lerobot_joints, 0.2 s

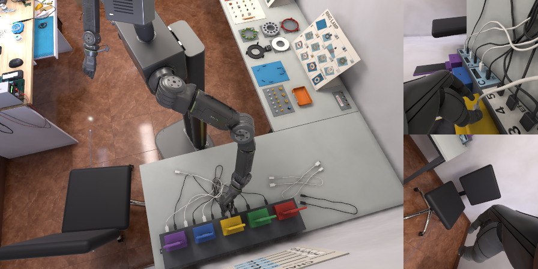R joints 2 101 -55 128 144 7 -114, 336 -340 1040, 39 -18 -90, 42 91 0, 15, tips 13 20 105, 13 59 105, 6 37 62, -8 34 55, -18 33 50. L joints -66 44 11 67 -130 -37 141, 52 653 891, 20 72 -66, -96 27 0, 11, tips 13 -23 105, 13 -56 106, 6 -37 61, -8 -35 54, -18 -33 50. Torso joints 930. Base. Camera 199 667 2103, -18 -33 -93, -86 50 -1
{"right_j1.pos": 2.0, "right_j2.pos": 101.2, "right_j3.pos": -54.7, "right_j4.pos": 128.0, "right_j5.pos": 144.0, "right_j6.pos": 6.6, "right_j7.pos": -114.1, "right_grip.pos": 19, "right_thumb_x.pos": 12.9, "right_thumb_y.pos": 19.7, "right_thumb_z.pos": 104.7, "right_index_x.pos": 12.8, "right_index_y.pos": 58.9, "right_index_z.pos": 105.0, "right_middle_x.pos": 5.6, "right_middle_y.pos": 36.6, "right_middle_z.pos": 62.0, "right_ring_x.pos": -8.0, "right_ring_y.pos": 33.6, "right_ring_z.pos": 55.1, "right_little_x.pos": -18.0, "right_little_y.pos": 33.2, "right_little_z.pos": 49.6, "left_j1.pos": -65.9, "left_j2.pos": 44.2, "left_j3.pos": 10.8, "left_j4.pos": 67.1, "left_j5.pos": -130.0, "left_j6.pos": -36.6, "left_j7.pos": 141.4, "left_grip.pos": 14, "left_thumb_x.pos": 12.6, "left_thumb_y.pos": -22.5, "left_thumb_z.pos": 104.8, "left_index_x.pos": 12.7, "left_index_y.pos": -55.5, "left_index_z.pos": 105.6, "left_middle_x.pos": 5.7, "left_middle_y.pos": -36.5, "left_middle_z.pos": 61.2, "left_ring_x.pos": -8.1, "left_ring_y.pos": -34.7, "left_ring_z.pos": 54.4, "left_little_x.pos": -17.8, "left_little_y.pos": -33.0, "left_little_z.pos": 49.6, "t1.pos": 930.5, "forward.pos": 0.0, "left.pos": 0.0, "turn_left.pos": 0.0}

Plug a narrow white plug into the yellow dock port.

{"right_j1.pos": 2.0, "right_j2.pos": 101.2, "right_j3.pos": -54.6, "right_j4.pos": 128.0, "right_j5.pos": 144.0, "right_j6.pos": 6.6, "right_j7.pos": -114.1, "right_grip.pos": 19, "right_thumb_x.pos": 13.0, "right_thumb_y.pos": 19.7, "right_thumb_z.pos": 104.7, "right_index_x.pos": 12.8, "right_index_y.pos": 58.6, "right_index_z.pos": 105.0, "right_middle_x.pos": 5.5, "right_middle_y.pos": 36.5, "right_middle_z.pos": 61.4, "right_ring_x.pos": -8.0, "right_ring_y.pos": 33.6, "right_ring_z.pos": 54.7, "right_little_x.pos": -17.6, "right_little_y.pos": 33.3, "right_little_z.pos": 48.9, "left_j1.pos": -65.0, "left_j2.pos": 44.1, "left_j3.pos": 10.0, "left_j4.pos": 66.1, "left_j5.pos": -130.2, "left_j6.pos": -37.1, "left_j7.pos": 141.5, "left_grip.pos": 14, "left_thumb_x.pos": 12.6, "left_thumb_y.pos": -22.9, "left_thumb_z.pos": 104.8, "left_index_x.pos": 12.6, "left_index_y.pos": -56.2, "left_index_z.pos": 106.0, "left_middle_x.pos": 5.7, "left_middle_y.pos": -36.6, "left_middle_z.pos": 61.3, "left_ring_x.pos": -8.1, "left_ring_y.pos": -33.7, "left_ring_z.pos": 55.1, "left_little_x.pos": -17.6, "left_little_y.pos": -33.1, "left_little_z.pos": 49.8, "t1.pos": 930.5, "forward.pos": 0.0, "left.pos": 0.1, "turn_left.pos": 0.0}
